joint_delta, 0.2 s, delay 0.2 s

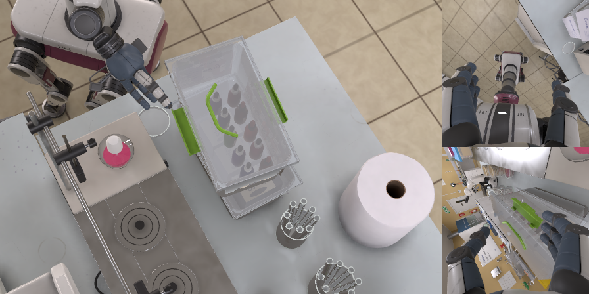R joints 150 -5 -55 130 -56 46 -114, 466 -539 356, 76 -31 -57, -45 38 -81, 91, tips 0 -55 145, 23 54 147, 0 54 147, -23 54 147. L joints 140 6 83 79 139 99 -17, 387 -39 514, 0 0 -100, 0 -100 0, 126, tips 0 76 145, 23 -74 147, 0 -74 147, -23 -74 147. Torso joints 332. Camera 715 -1157 1774, -5 36 -93, 96 28 5

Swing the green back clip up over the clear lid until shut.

R442517518492565530463501t500500500i500500500m500500500r500500500 L500499500499500500500500
